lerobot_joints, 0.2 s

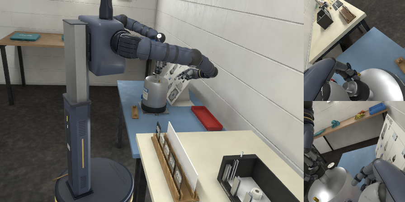R joints 84 25 -117 48 -4 76 139, 553 -81 992, -73 46 -50, 54 84 0, 16, tips 15 25 124, 16 68 126, 6 44 74, -10 40 66, -21 39 60. L joints 96 33 -106 97 128 -57 -66, 457 38 1011, 0 0 -100, 42 91 0, 34, tips 15 -22 124, 24 -71 125, 7 -71 125, -10 -42 56, -22 -42 51. Torso joints 749. Base. Camera -510 -1206 1502, 55 72 -42, 82 -56 10
{"right_j1.pos": 83.6, "right_j2.pos": 24.6, "right_j3.pos": -116.7, "right_j4.pos": 47.7, "right_j5.pos": -3.8, "right_j6.pos": 76.3, "right_j7.pos": 138.6, "right_grip.pos": 17, "right_thumb_x.pos": 15.1, "right_thumb_y.pos": 25.2, "right_thumb_z.pos": 124.0, "right_index_x.pos": 15.6, "right_index_y.pos": 68.2, "right_index_z.pos": 125.6, "right_middle_x.pos": 6.1, "right_middle_y.pos": 43.9, "right_middle_z.pos": 74.2, "right_ring_x.pos": -9.6, "right_ring_y.pos": 40.3, "right_ring_z.pos": 65.9, "right_little_x.pos": -21.4, "right_little_y.pos": 39.0, "right_little_z.pos": 59.8, "left_j1.pos": 96.0, "left_j2.pos": 32.6, "left_j3.pos": -105.7, "left_j4.pos": 96.5, "left_j5.pos": 128.1, "left_j6.pos": -57.1, "left_j7.pos": -65.9, "left_grip.pos": 36, "left_thumb_x.pos": 15.1, "left_thumb_y.pos": -21.5, "left_thumb_z.pos": 124.1, "left_index_x.pos": 24.4, "left_index_y.pos": -70.7, "left_index_z.pos": 125.2, "left_middle_x.pos": 6.5, "left_middle_y.pos": -70.5, "left_middle_z.pos": 125.1, "left_ring_x.pos": -10.4, "left_ring_y.pos": -42.5, "left_ring_z.pos": 56.1, "left_little_x.pos": -22.1, "left_little_y.pos": -42.2, "left_little_z.pos": 50.7, "t1.pos": 749.2, "forward.pos": 0.0, "left.pos": 0.0, "turn_left.pos": 0.0}

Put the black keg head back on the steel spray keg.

{"right_j1.pos": 83.5, "right_j2.pos": 24.6, "right_j3.pos": -116.7, "right_j4.pos": 47.7, "right_j5.pos": -3.8, "right_j6.pos": 76.3, "right_j7.pos": 138.6, "right_grip.pos": 16, "right_thumb_x.pos": 15.2, "right_thumb_y.pos": 25.1, "right_thumb_z.pos": 124.0, "right_index_x.pos": 15.7, "right_index_y.pos": 67.1, "right_index_z.pos": 125.5, "right_middle_x.pos": 6.0, "right_middle_y.pos": 44.0, "right_middle_z.pos": 74.4, "right_ring_x.pos": -9.6, "right_ring_y.pos": 40.2, "right_ring_z.pos": 66.0, "right_little_x.pos": -21.2, "right_little_y.pos": 39.0, "right_little_z.pos": 59.1, "left_j1.pos": 95.3, "left_j2.pos": 32.5, "left_j3.pos": -105.8, "left_j4.pos": 96.2, "left_j5.pos": 127.7, "left_j6.pos": -56.8, "left_j7.pos": -66.2, "left_grip.pos": 20, "left_thumb_x.pos": 17.2, "left_thumb_y.pos": -44.6, "left_thumb_z.pos": 118.1, "left_index_x.pos": 22.8, "left_index_y.pos": -59.0, "left_index_z.pos": 122.2, "left_middle_x.pos": 6.0, "left_middle_y.pos": -59.7, "left_middle_z.pos": 120.9, "left_ring_x.pos": -10.6, "left_ring_y.pos": -42.7, "left_ring_z.pos": 55.9, "left_little_x.pos": -21.7, "left_little_y.pos": -42.2, "left_little_z.pos": 50.5, "t1.pos": 749.2, "forward.pos": 0.0, "left.pos": 0.0, "turn_left.pos": 0.0}
